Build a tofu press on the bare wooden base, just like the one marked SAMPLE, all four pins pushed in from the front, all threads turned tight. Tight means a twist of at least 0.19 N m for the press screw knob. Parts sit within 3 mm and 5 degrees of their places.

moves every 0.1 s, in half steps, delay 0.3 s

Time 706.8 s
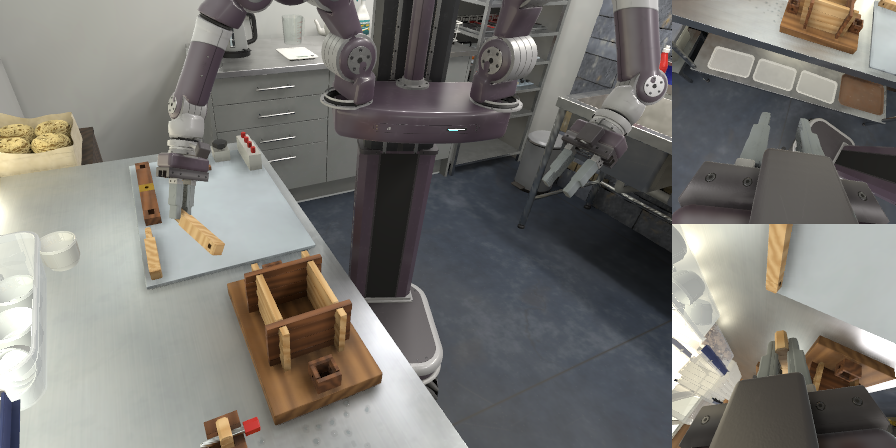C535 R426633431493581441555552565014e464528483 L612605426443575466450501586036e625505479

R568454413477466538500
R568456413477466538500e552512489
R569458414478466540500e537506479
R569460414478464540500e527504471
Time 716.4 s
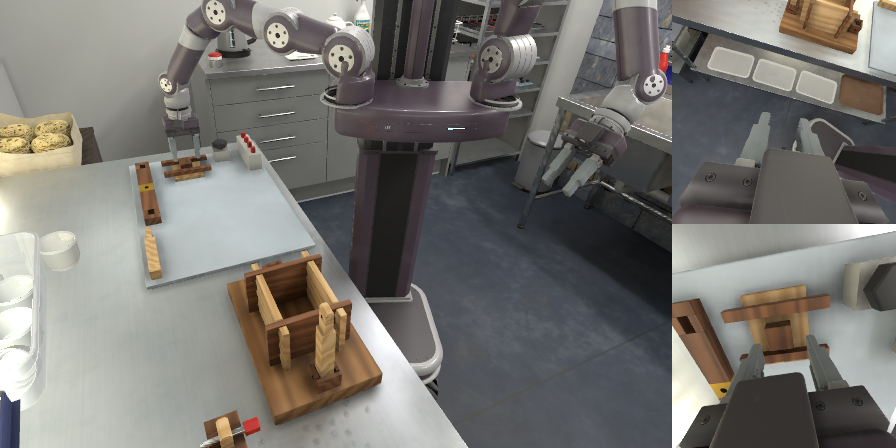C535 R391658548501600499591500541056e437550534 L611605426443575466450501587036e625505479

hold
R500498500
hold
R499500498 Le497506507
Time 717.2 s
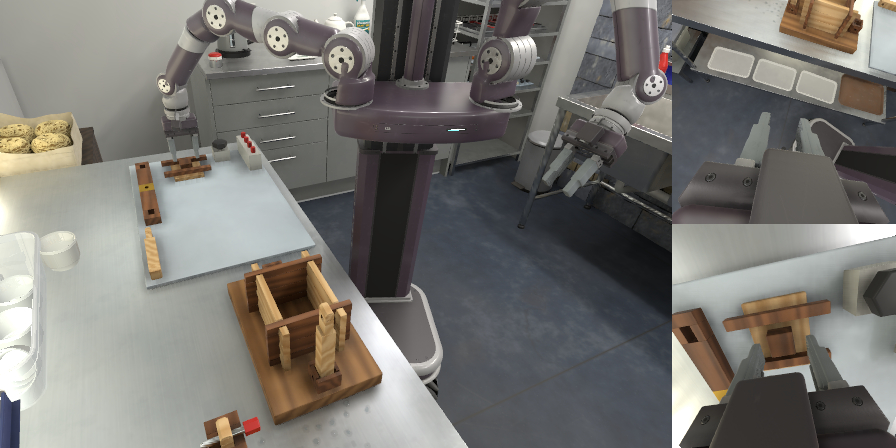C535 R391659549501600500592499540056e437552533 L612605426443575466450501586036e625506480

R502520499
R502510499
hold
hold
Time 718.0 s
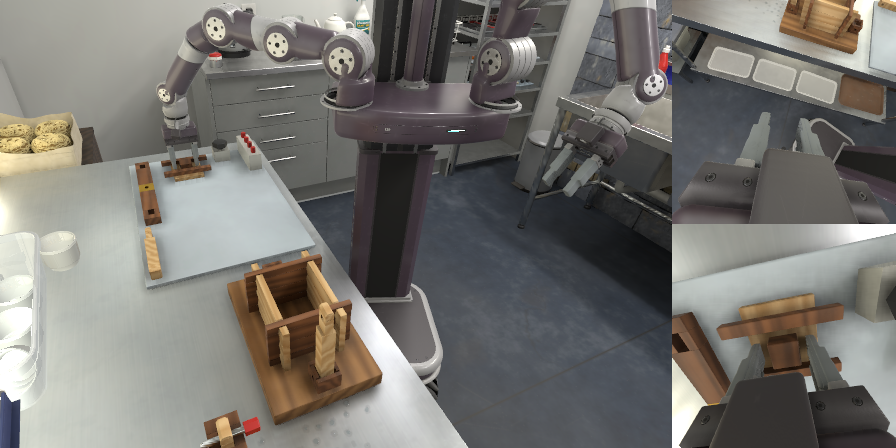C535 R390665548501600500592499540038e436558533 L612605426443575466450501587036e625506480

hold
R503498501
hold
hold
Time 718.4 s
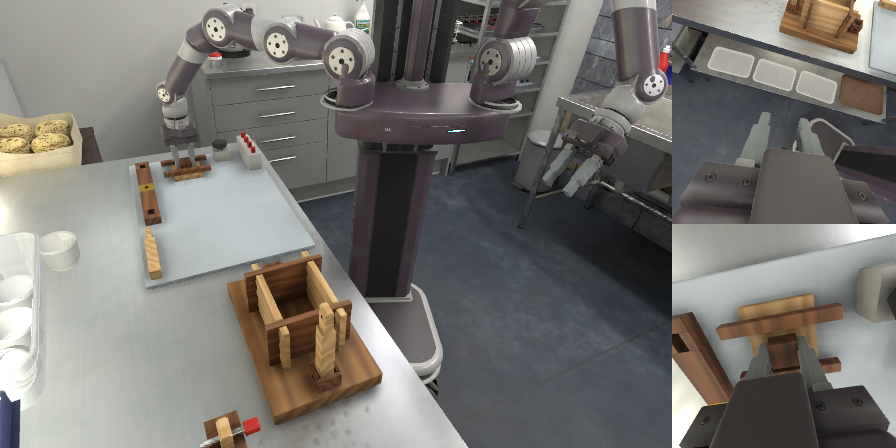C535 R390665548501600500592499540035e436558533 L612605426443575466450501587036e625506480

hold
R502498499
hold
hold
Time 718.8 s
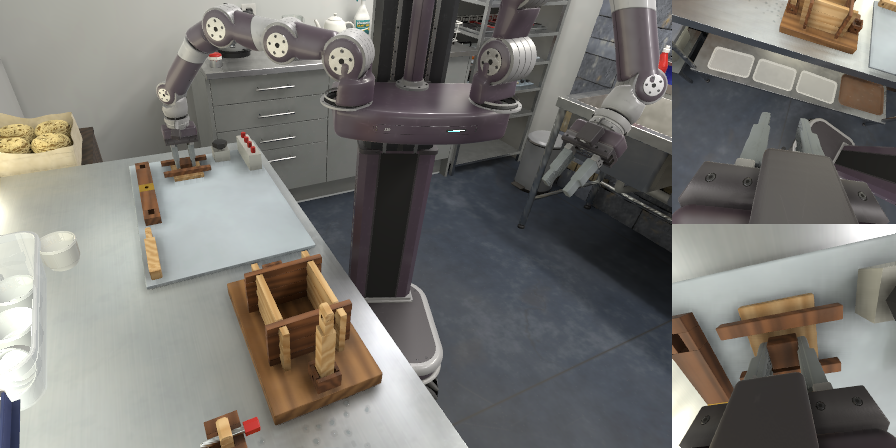C535 R390665548501600500591499540035e436558533 L612605426443575466450501587036e625506480

hold
R502486499
R502470499
R503452501
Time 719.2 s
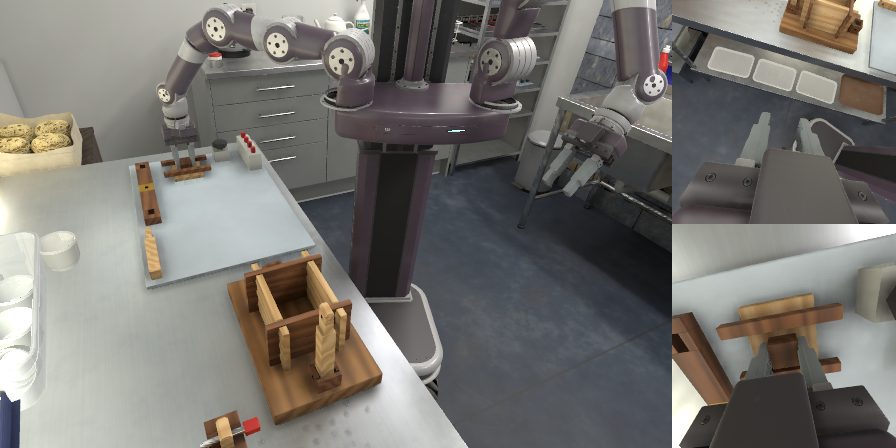C535 R390665548501600500592499540035e436558533 L611605426443575466450501587036e625506480

R504438495
R520434468
R537436439
R549444420
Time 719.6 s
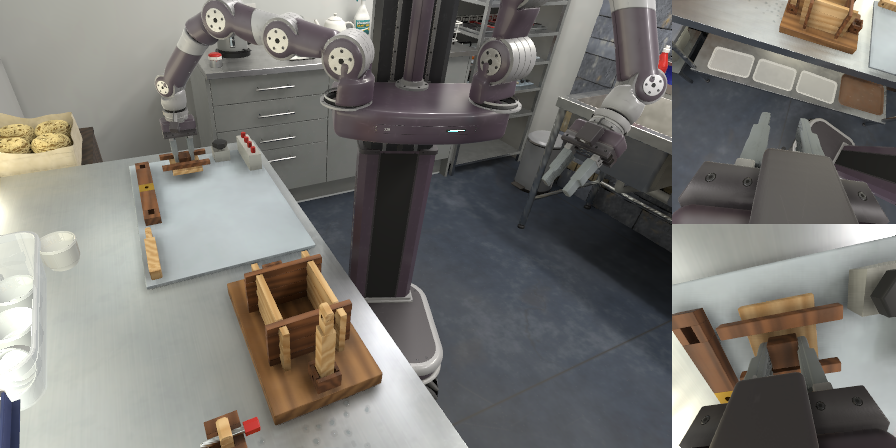C535 R390656548501600500592500540035e437550533 L611605426443575466450501587036e625506480

R554456412
R556466408
R556474408
R558478407497500499500
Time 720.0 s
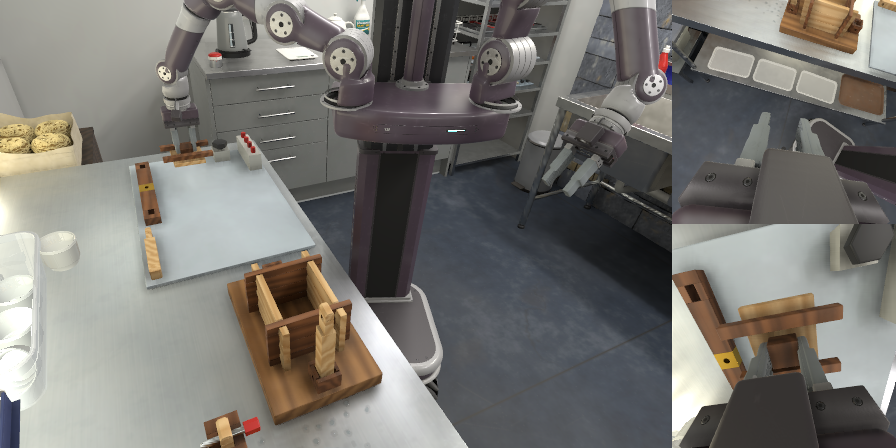C535 R399645533500600500592500540035e441532524 L612605426443575466450501586036e625506480

R558480407
R558482407
R558482407
R559484406
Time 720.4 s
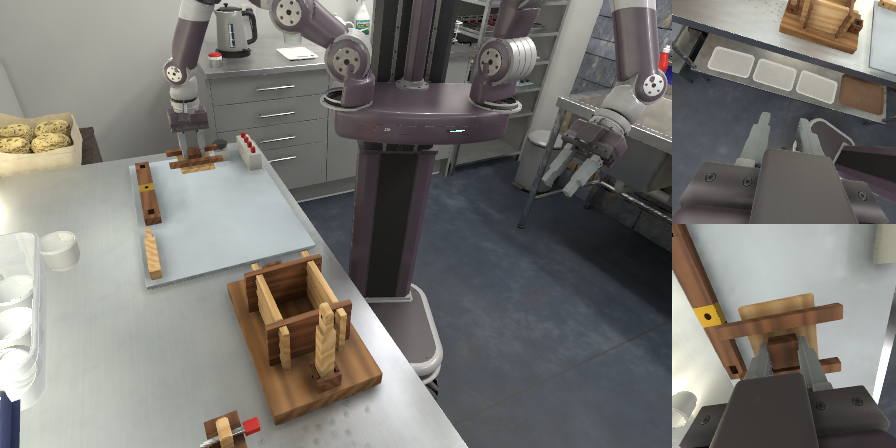C535 R411640513500600500592500540035e445521512 L611605426443575466450501586036e624506480

R559484406
R558486407
R558486407
R559486406
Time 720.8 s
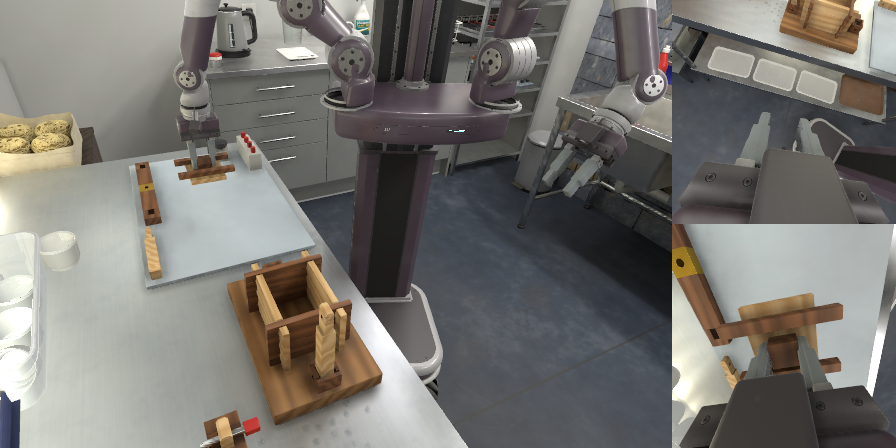C535 R424636494500600500592500540035e451515498 L612605426443575466450501586036e624506480

R558486405
R559486406
R558486407
R558486407
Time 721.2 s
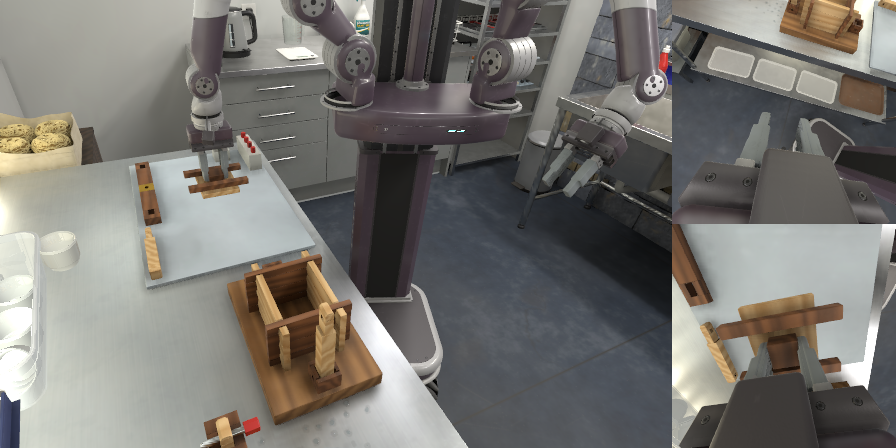C535 R436634474500600501592500540035e459511484 L612605426443575466450501586036e624506480

R558486407
R558486407
R559488406
R559488406
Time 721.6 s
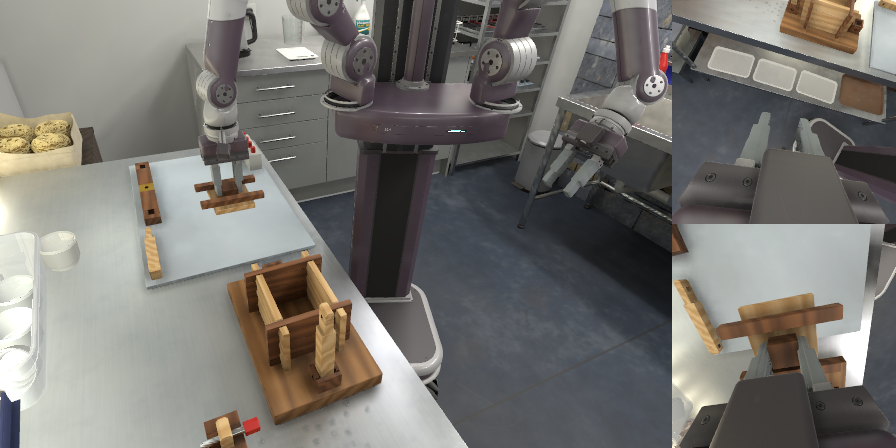C535 R448631454500600501592500540035e469509472 L612605426443575466450501586036e624506480

R558488407
R558490407
R559492409
R558494407
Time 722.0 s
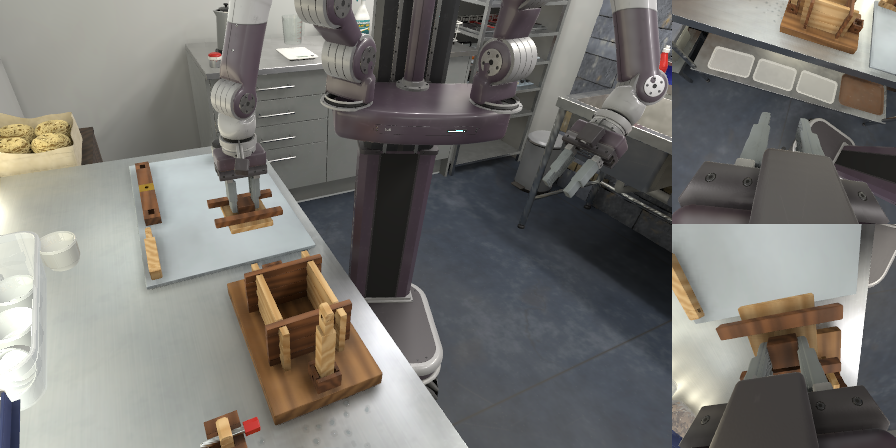C535 R460629434500600501592500540035e479510461 L612605426443575466450501586036e624506480

R558498407
R558504407
R556508408
R555512411
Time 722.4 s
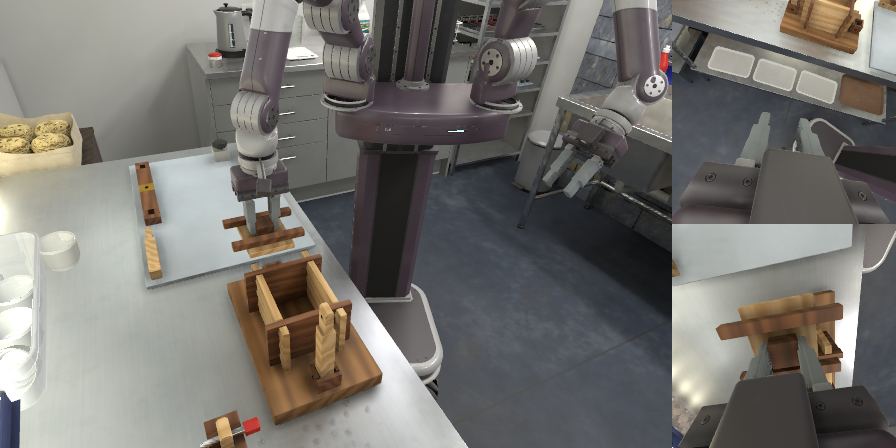C535 R473628414500600501592500540035e488514452 L612605426443575466450501586036e624506480

R549516420
R540514440
R528510459
R514506477
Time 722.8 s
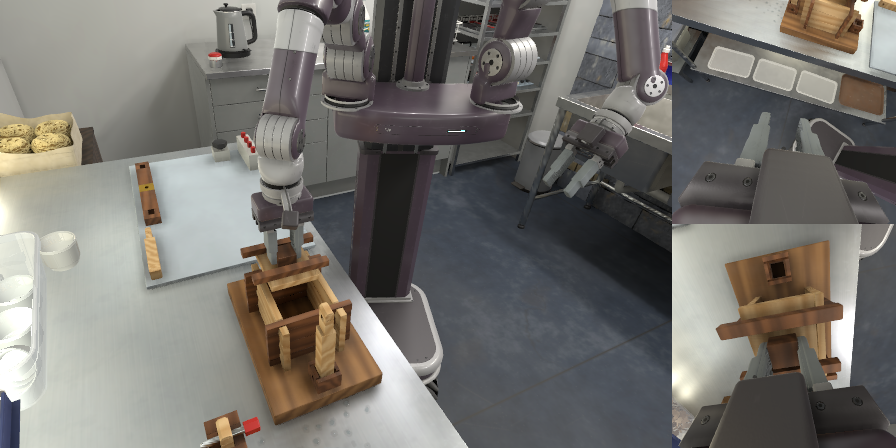C535 R484631396500600501592500540035e495523442 L612605426443575466450501586036e624506480

hold
R501498502499500498500
R499496503
hold
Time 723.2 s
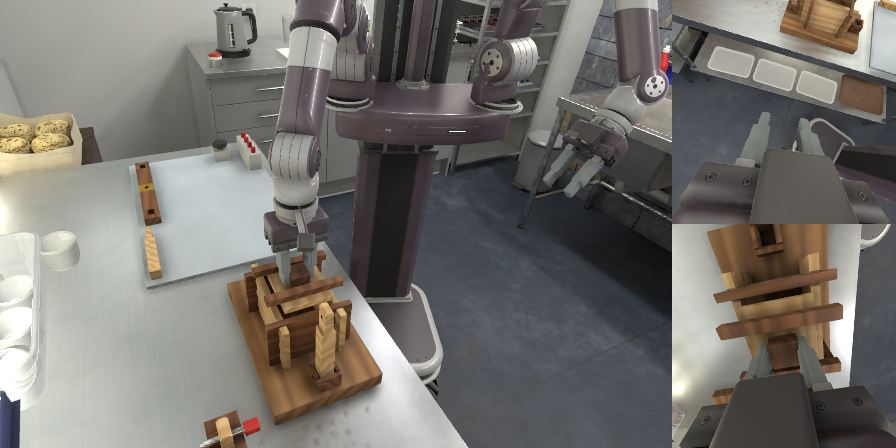C535 R488633390500600501591500540035e497527439 L612605426443575466450500587036e624506480

hold
hold
R500502504
R499508506501500502500
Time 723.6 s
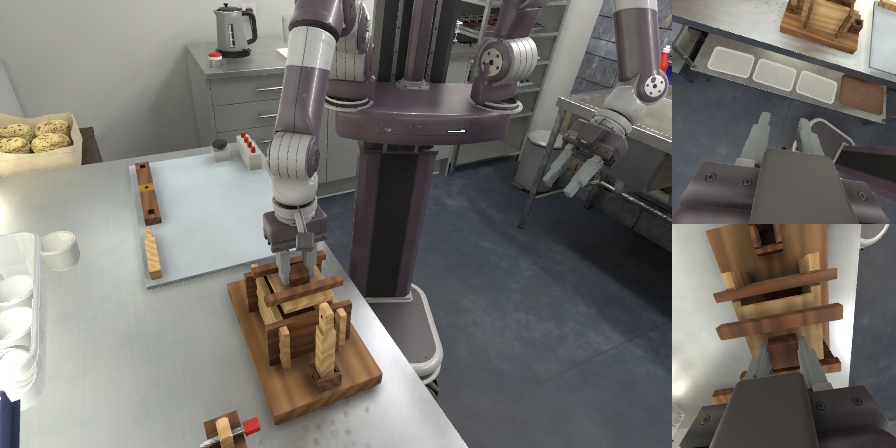C535 R488633390501600500591499540035e497527439 L612605426443575466450500587036e624506480

R498512508
R498514508503500501500
R499516506
R499516503
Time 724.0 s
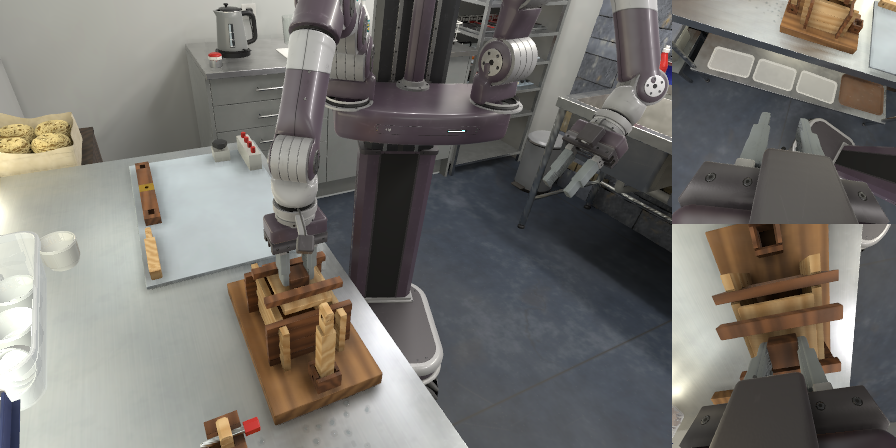C535 R488635390500600501591500540035e497528439 L612605426443575466450500587036e624506480

R499514503
R501510502
R501504502
hold
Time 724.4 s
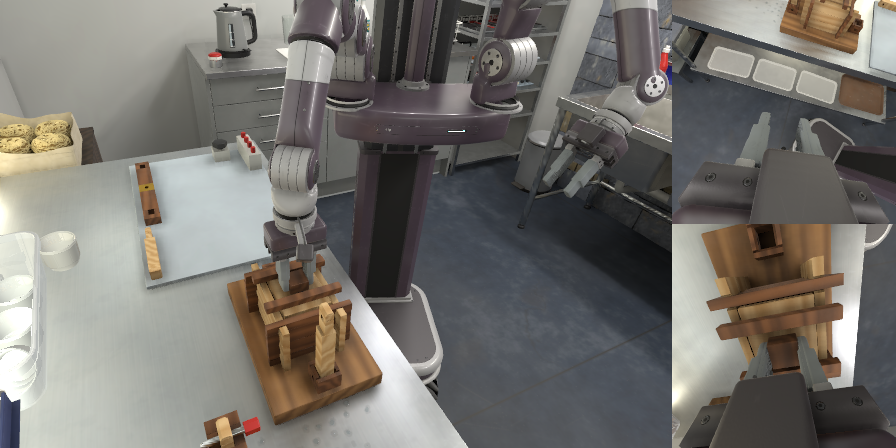C535 R487639391500600502591499540035e497530437 L612605426443575466450500587036e624506480

hold
R499502503500500500521
hold
hold
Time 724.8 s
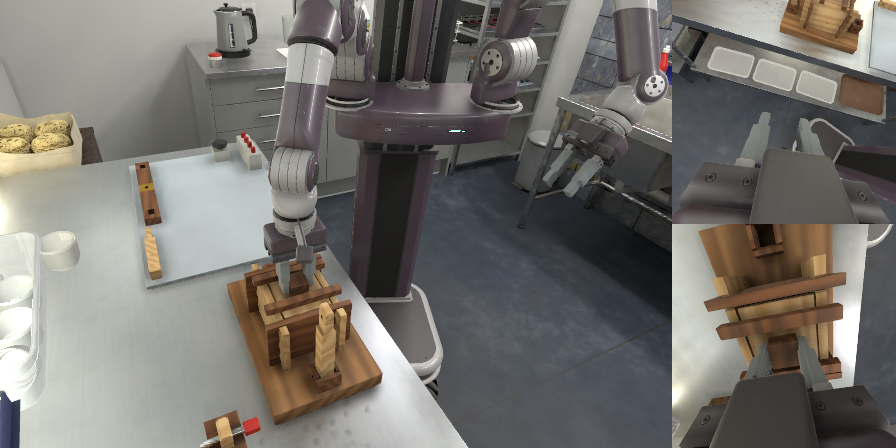C535 R488639391500600501592499540035e496531437 L612605426443575466450501587036e624506480

hold
hold
R501486502
R501474502
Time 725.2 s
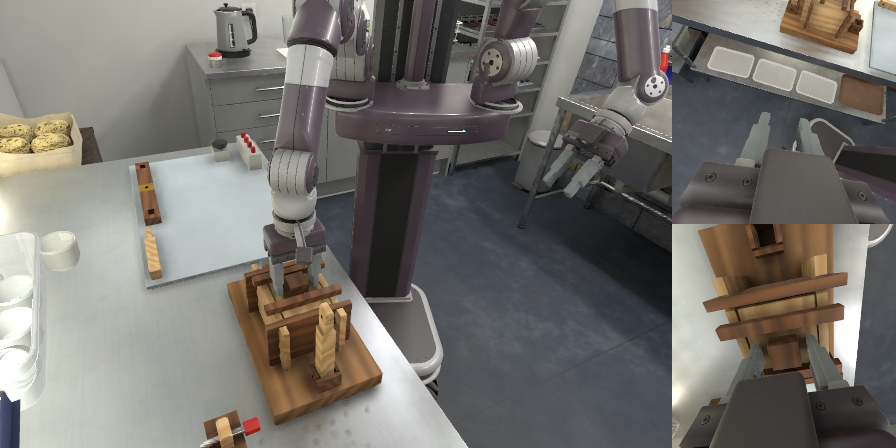C535 R487640391500600501592499540056e496531437 L612605426443575466450500587036e624506480

R501460502
R494454506500500500476
R463462528497500499500
R427480550493500497500
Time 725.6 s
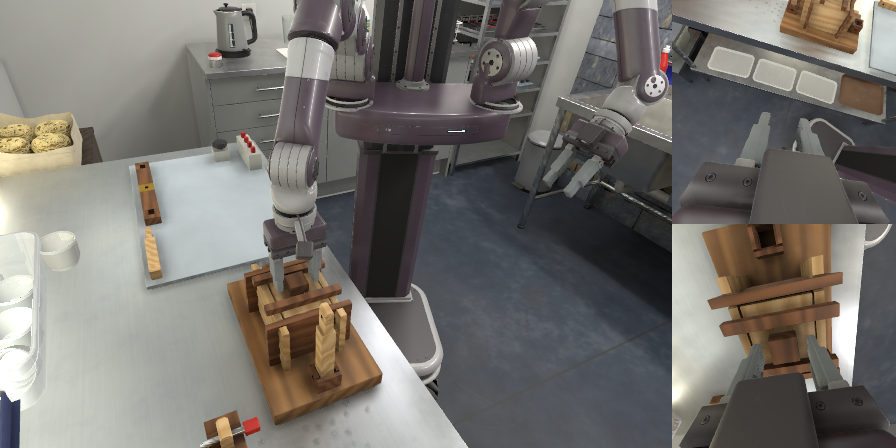C535 R488635391500600501592499540056e497528439 L612605426443575466450500587036e624506480

R410500563491500496500
R408512564491500496500
R412520562491500496500
R413524561491500496500
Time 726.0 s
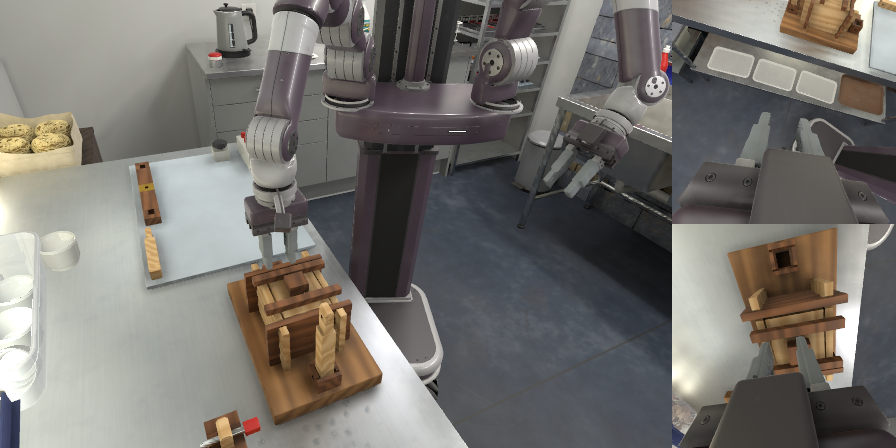C535 R475630399502600497591499540032e489521446 L612605426443575466450500587036e624506480

R414526563491500496500
R412524562492500498500
R414526563492500498500
R414526563492500498500
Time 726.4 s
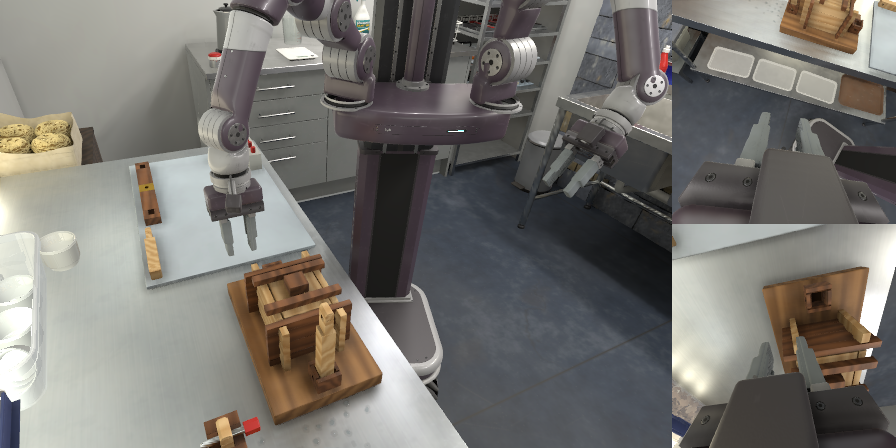C535 R455635412506599489591499540032e474521453 L612605426443575466450500587036e625506480

R414526563489500497500
R416528562489500497500
R415528560492500498500
R414528563492500498500
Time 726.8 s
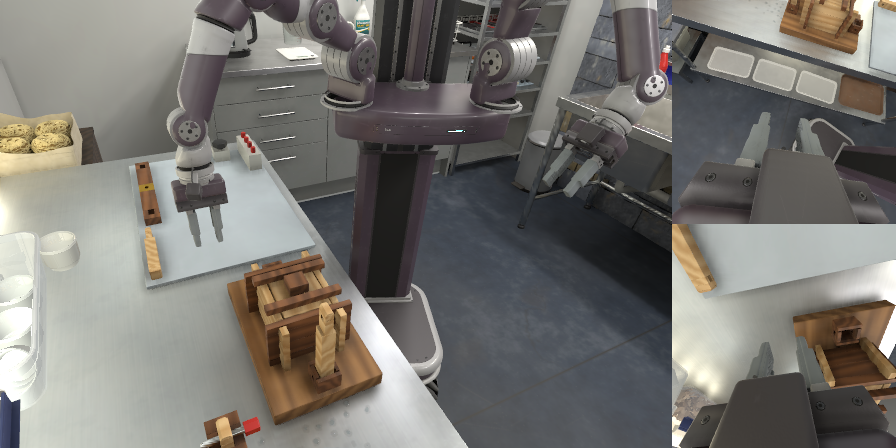C535 R436641425509598482592499540032e459527462 L612605426443575466450500587036e625506480

R414528563492500498500
R416528562491500496500
R417530564491500496500
R420532561492500498500
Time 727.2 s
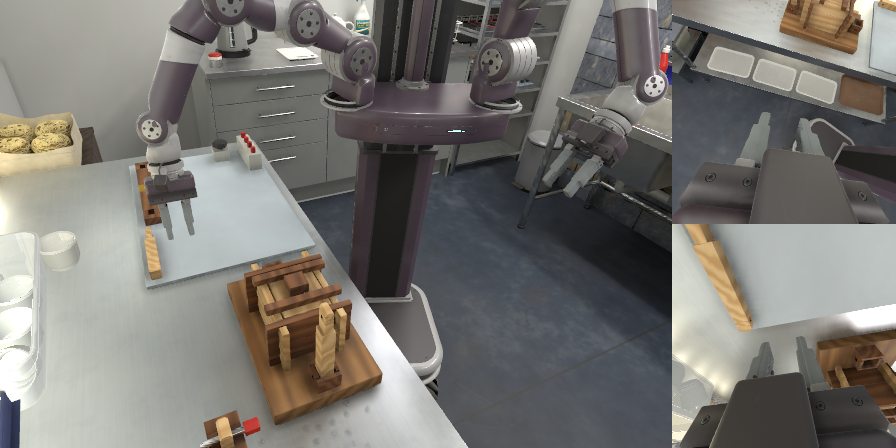C535 R418648438512596475592499540032e446536473 L612605426443575466450500587036e625506480

R426536558492500498500
R432538554492500498500
R449532543494500499500
R467522530496500500500
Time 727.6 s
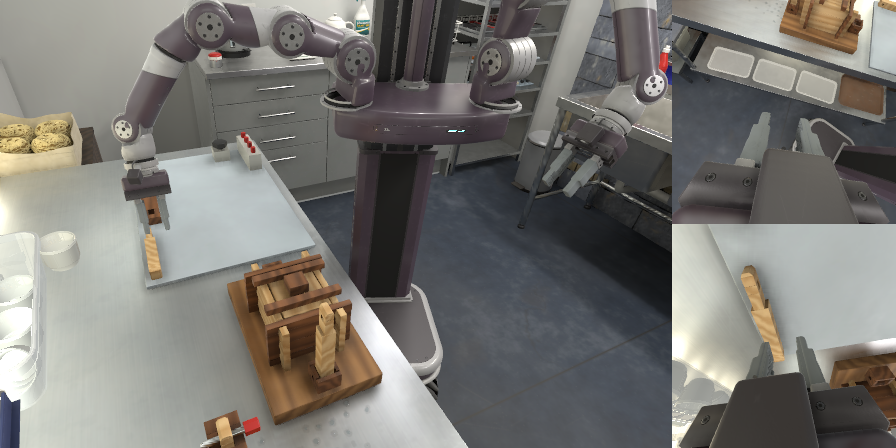C535 R400656451515594468591499540032e436551484 L611605426443575466450501587036e625506480

R485510514
R498502504
hold
hold
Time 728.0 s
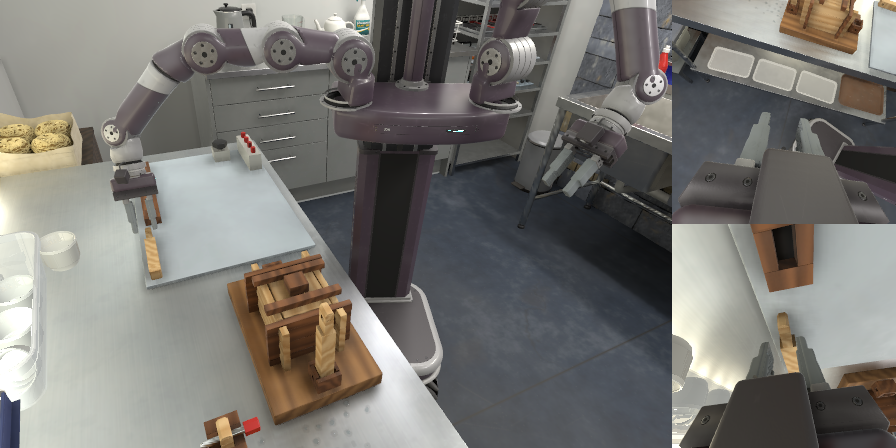C535 R391661458516592465591499541032e433562490 L611605426443575466450501587036e625506480

hold
hold
hold
R502496499
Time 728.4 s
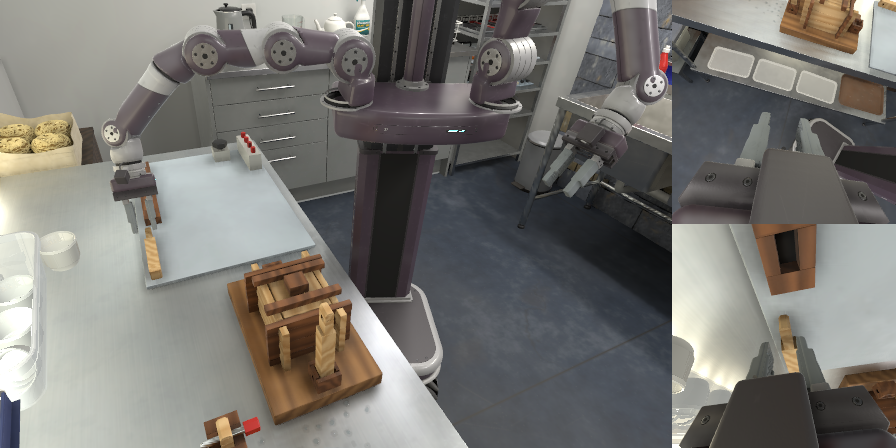C535 R391661457516592465591500541032e433562490 L612605426443575466450501587036e625506480

hold
hold
R503498501
hold
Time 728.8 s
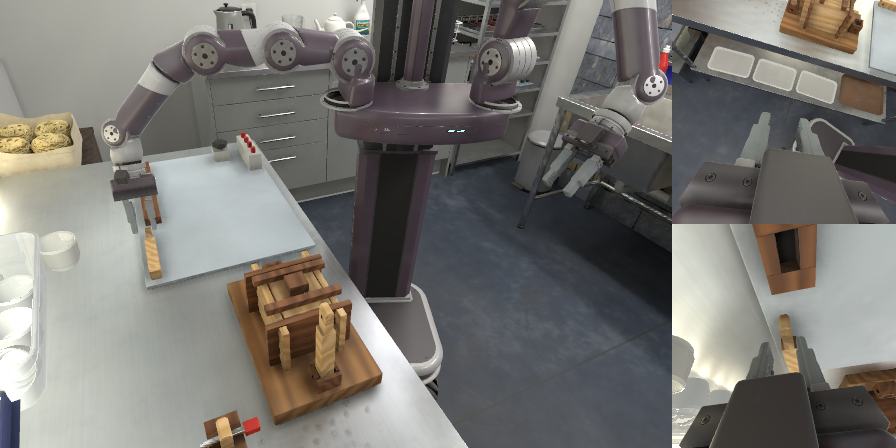C535 R391661457516592465591500541032e433562490 L612605426443575466450501587036e625506480

R506502501
R509508504
R509516504502500499500
R507524503
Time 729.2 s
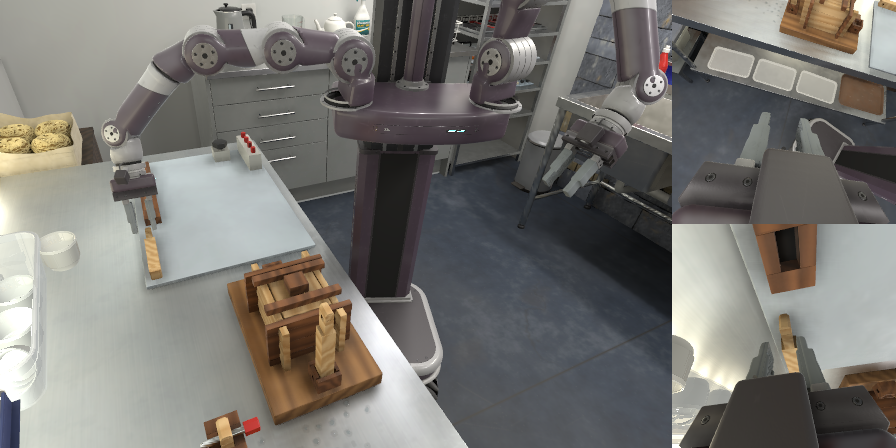C535 R392661457516592465591500540032e433562490 L612605426443575466450501587036e625506480

R506526501
R504522502
R501512502
hold
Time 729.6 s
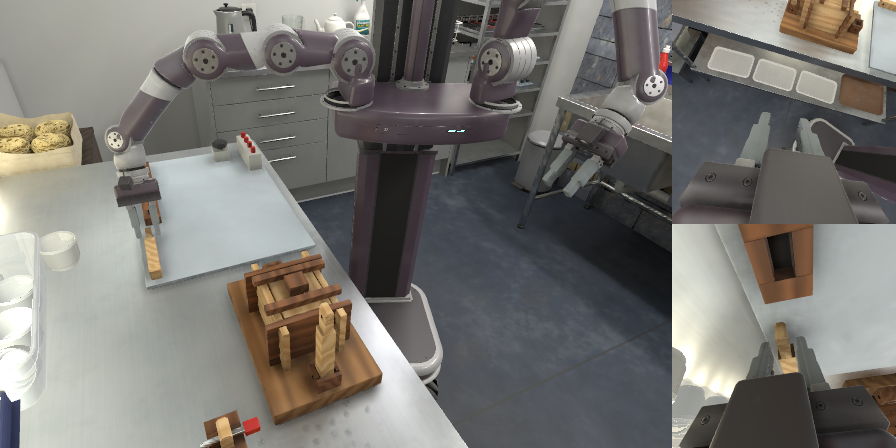C535 R393666458516593466591499541032e433566490 L612605426443575466450501587036e625506480

hold
R503500501500500500468
hold
hold
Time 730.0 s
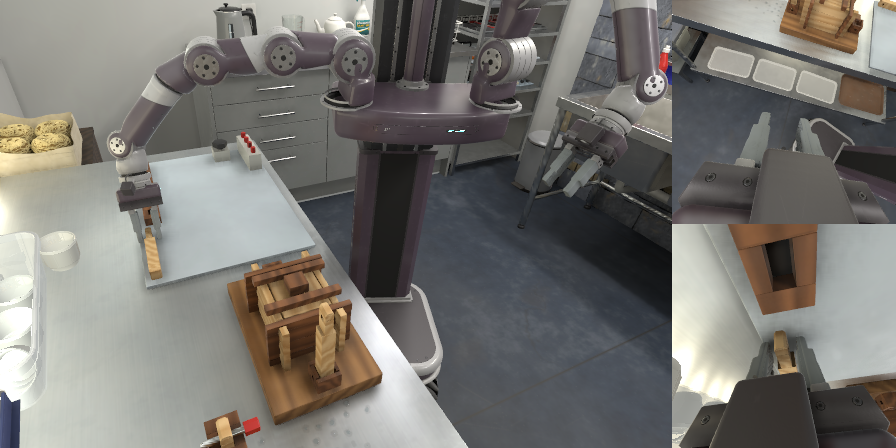C535 R393668458516593466591499540032e433568490 L612605426443575466450501587036e625506480

R502500499
hold
hold
R500486500
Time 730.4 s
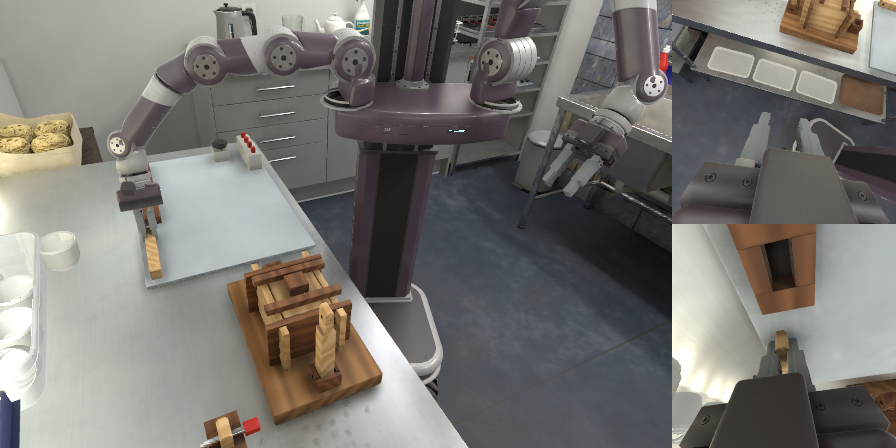C535 R393668458516593466591499540014e433568490 L612605426443575466450501587036e625506480

R500472500
R503452501
R506440501501498502500
R517442497513486513500
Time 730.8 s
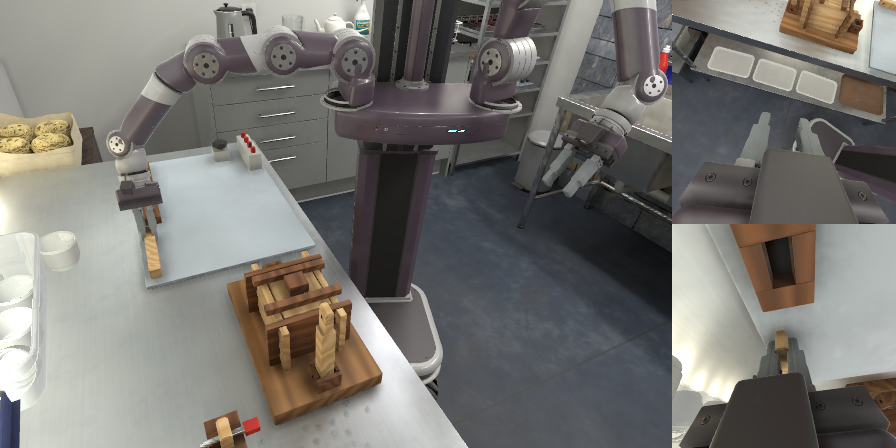C535 R393666458516593466591499540014e433565490 L611605426443575466450501587036e625506480

R530450491525474525500
R538454486530468529500
R540460485528466530500
R542462483524462530500
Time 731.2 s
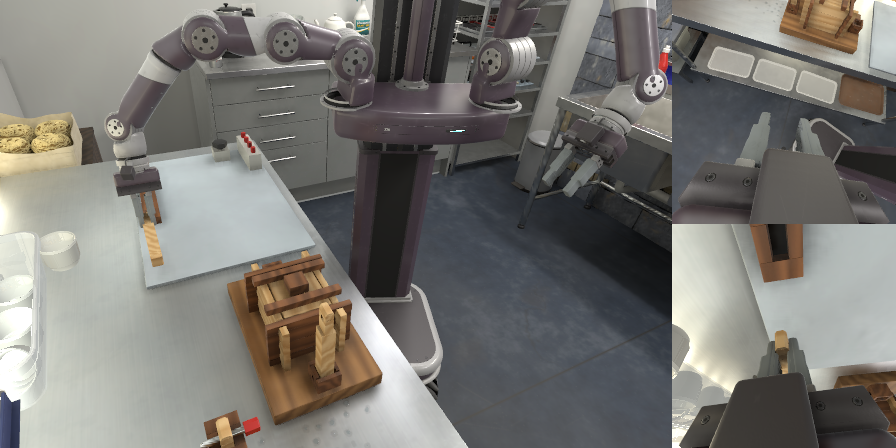C535 R396655457509597476587504549014e437549485 L612605426443575466450501586036e625506480

R545462481516458530500
R549462477506456529500
R551460473498454527500
R550460471495454526500
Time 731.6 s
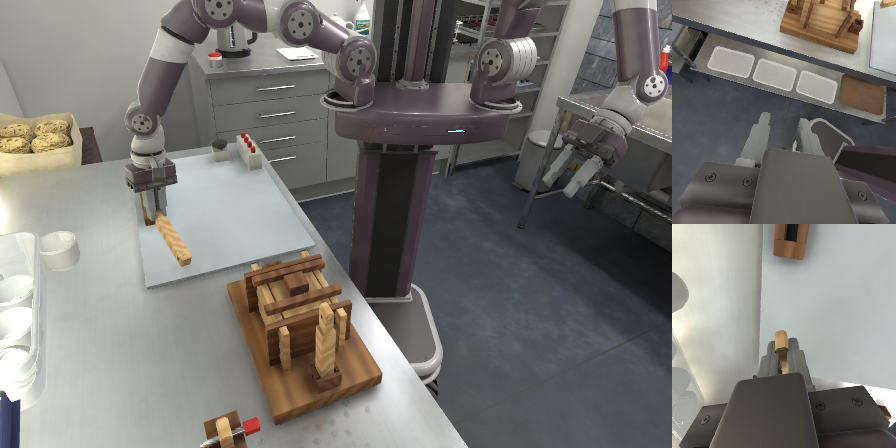C535 R405647453491599492568512572014e447533476 L612605426443575466450501587036e624506480

R550462471495454526500
R553464467494454528500
R556464465495456529500
R558462464495456529500
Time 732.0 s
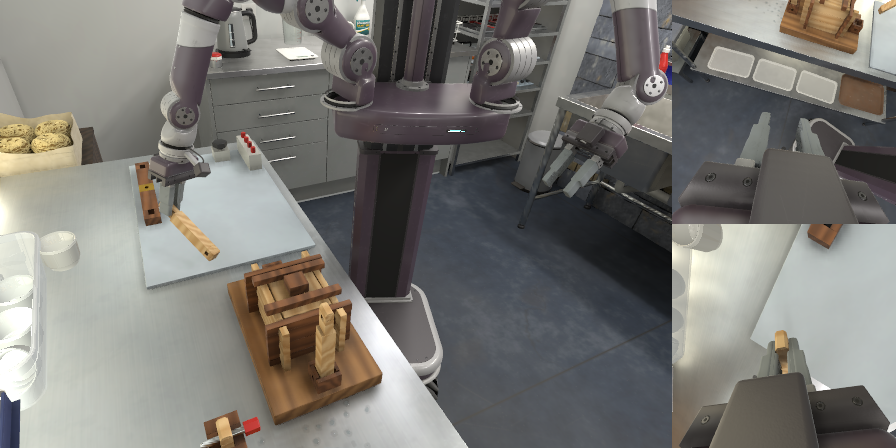C535 R415639447474595484535525590014e457521474 L612605426443575466450501587036e624506480

R557462467495456529500
R556464465496456531500
R554464466496456531500
R554464466496456531500
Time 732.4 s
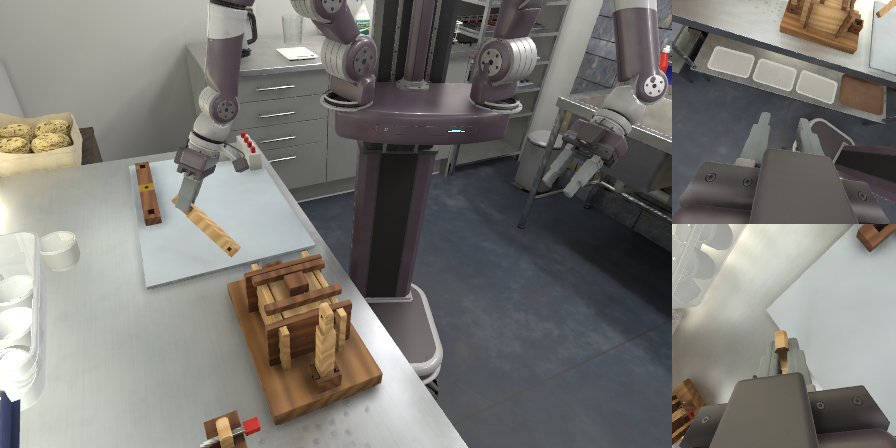C535 R427631440461587469497532595014e466514472 L612605426443575466450501587036e624506480

R556464465497456533500
R557466467497456533500
R555468468496456531500
R550472471494454528500
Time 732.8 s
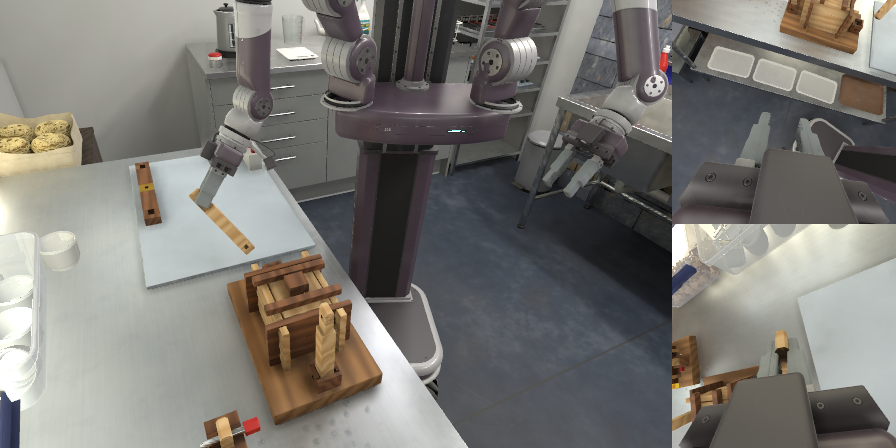C535 R439623432454575453459529586014e474512469 L612605426443575466450501587036e624506480

R546476476493452523500
R541480482492450517500
R538484486490448514500
R538488488490448514500
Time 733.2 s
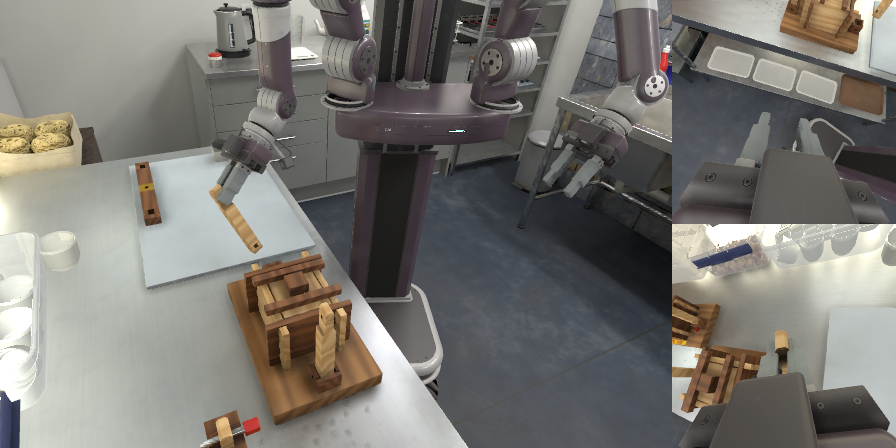C535 R450617426459563435427519565014e478512469 L612605426443575466450500587036e624506480

R537492491489448512500
R538496493487448510500
R536500494487448510500
R537502496487448510500
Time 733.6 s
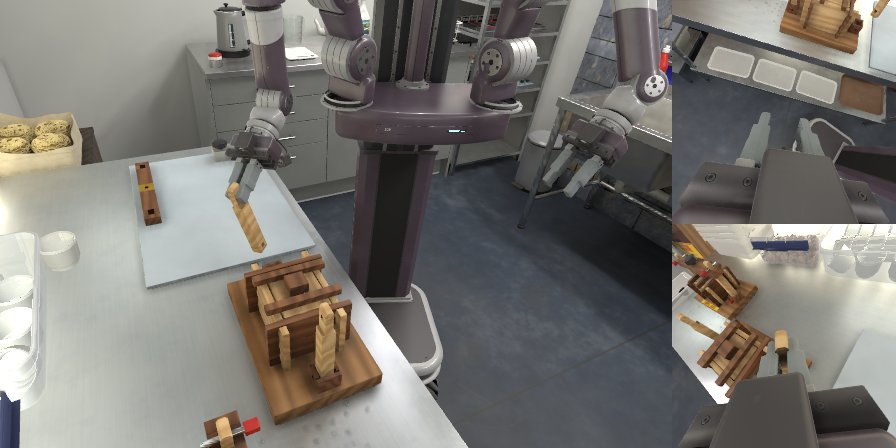C535 R459614422481554418406514531014e471514473 L612605426443575466450500587036e625506480

R537504498487448510500
R538508500487446510500
R536510501488448507500
R528508504489458505500
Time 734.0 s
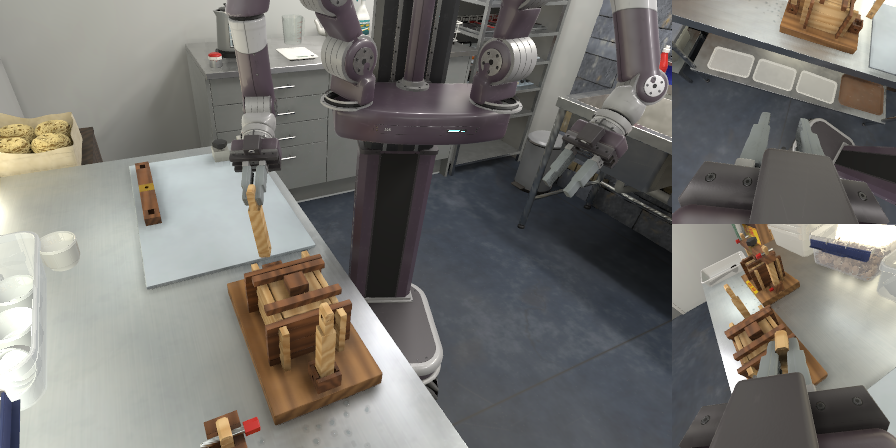C535 R467614421511545411401508492014e463519475 L612605426443575466450500587036e625506480

R521504503489472505500
R511502503493486504500
hold
hold
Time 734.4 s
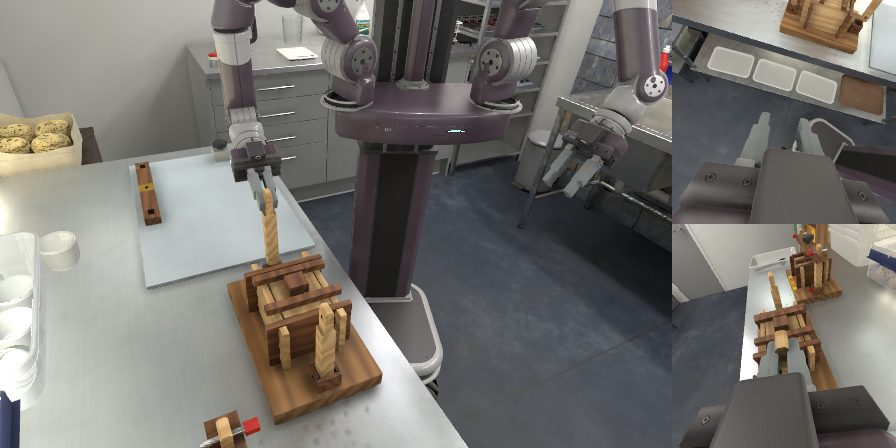C535 R474616420536538415408501461014e458525474 L612605426443575466450501587036e625506480

hold
hold
R502502499501500497500
R502506496
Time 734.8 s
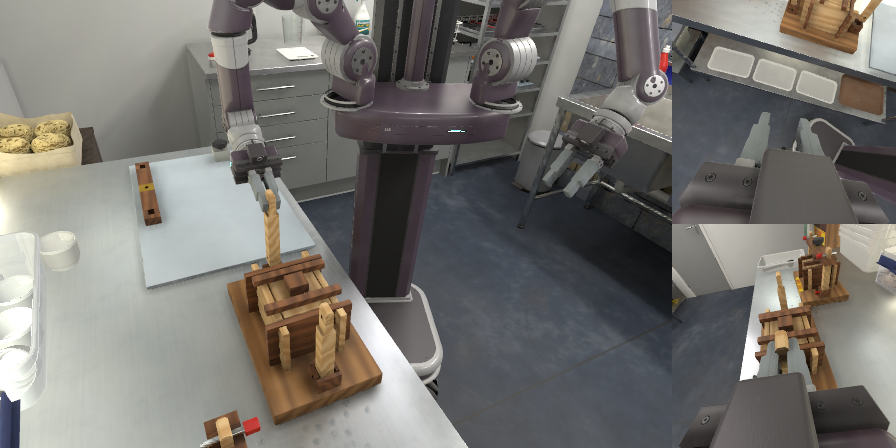C535 R474616421538538415409500459014e458526474 L612605426443575466450501587036e625506480

R502512496499498498500
R501518497
R500520500
R501522502
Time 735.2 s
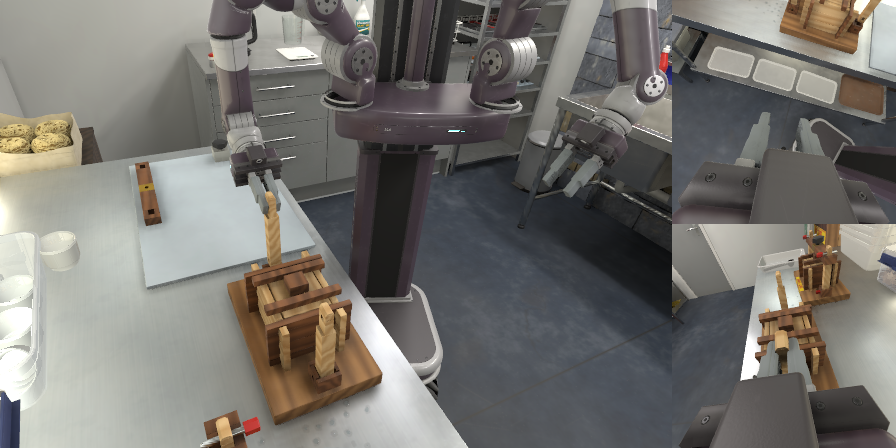C535 R474618420539537416409502459014e457528473 L612605426443575466450501587036e625506480

R501526502
R502528503
R501524502
R501516502
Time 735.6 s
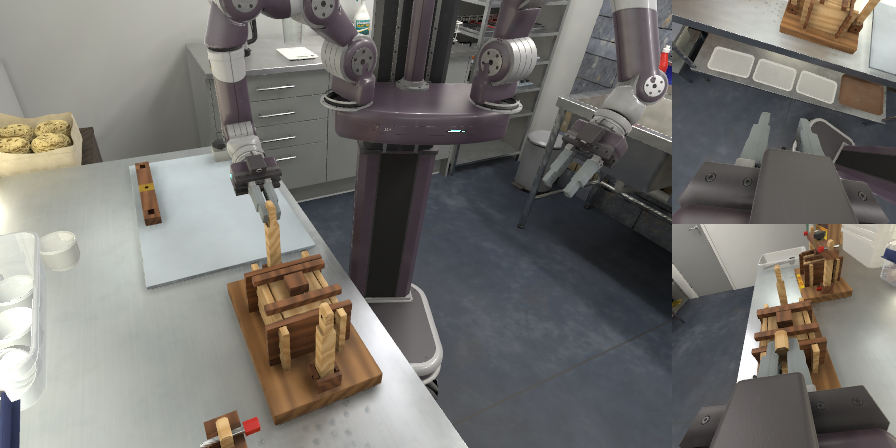C535 R474624419539537416409502458014e455533472 L612605426443575466450501587036e625506480

R501506502
R502500503
hold
hold
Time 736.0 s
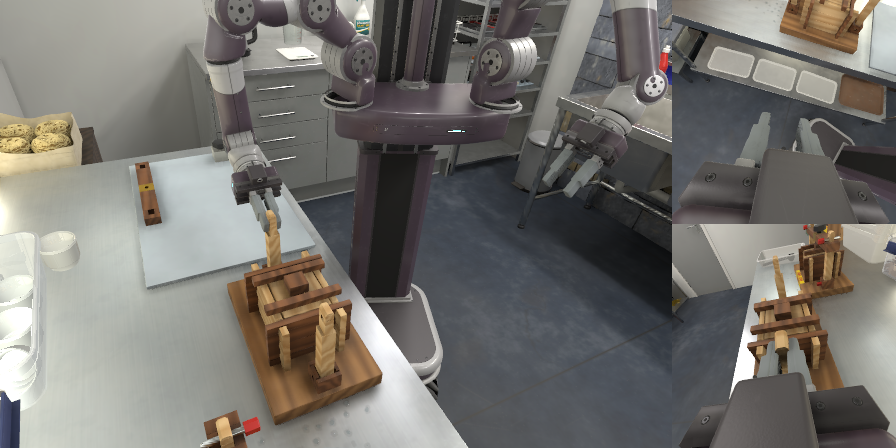C535 R474627419539537416409502459014e453537471 L612605426443575466450501587036e625506480

R501500502502500499518
hold
hold
hold
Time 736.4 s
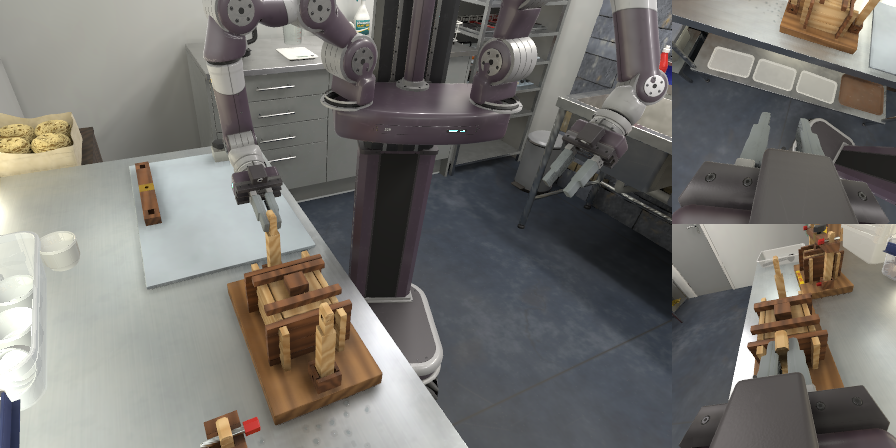C535 R474628419539537416409502459028e453537471 L612605426443575466450501587036e625506480

R500496504
R495492515
R489488528501500502500
R483482544
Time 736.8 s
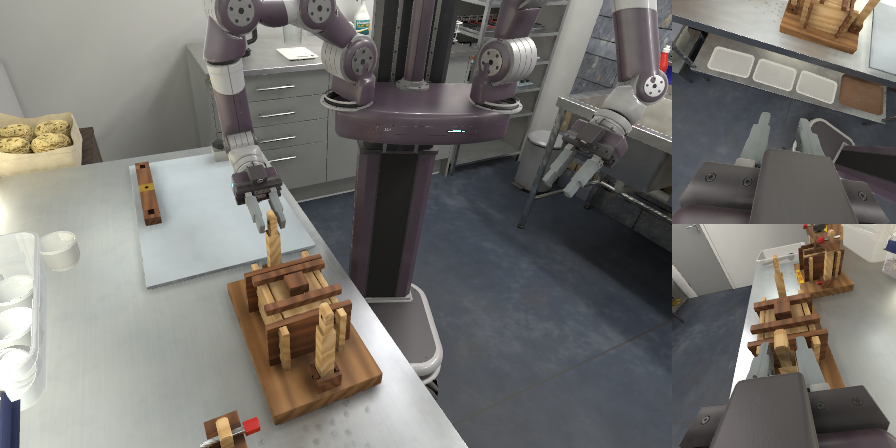C535 R474628420539537416409502459032e453537471 L612605426443575466450501587036e625506480

R475478554500504500526
R456486551504522495500
R441498542509542492500
R436506533511552491500
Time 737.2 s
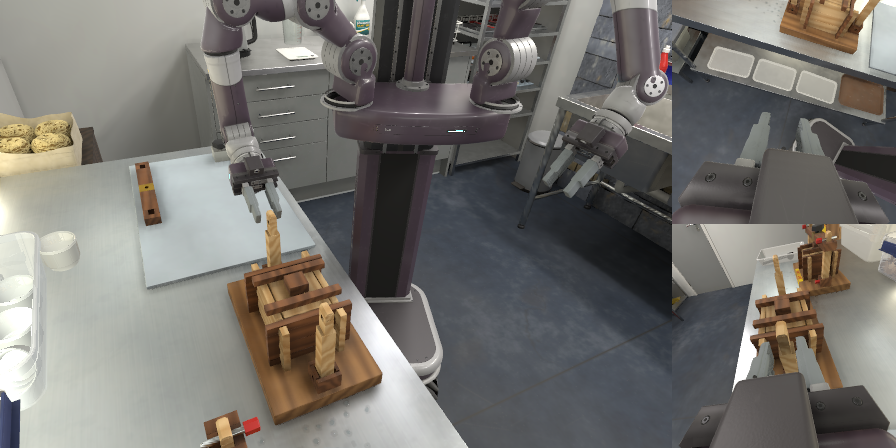C535 R470624428538538415408502460040e451533479 L612605426443575466450500587036e625506480

R437512528513554490500
R439514524513554490500
R441516523511554491500
R444516523511556491500
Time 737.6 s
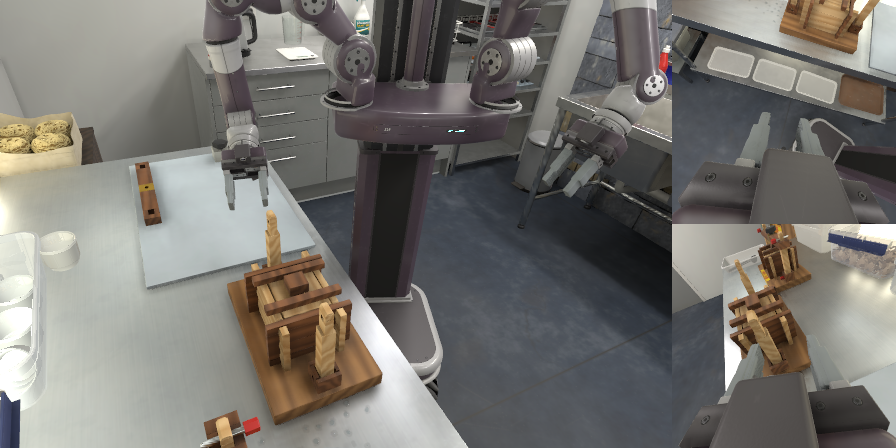C535 R457625435510543410401510494058e449532488 L612605426443575466450501587036e625506480

R445518522510556489500
R448518523510556489500
R447518524510556489500
R449518527510556489500
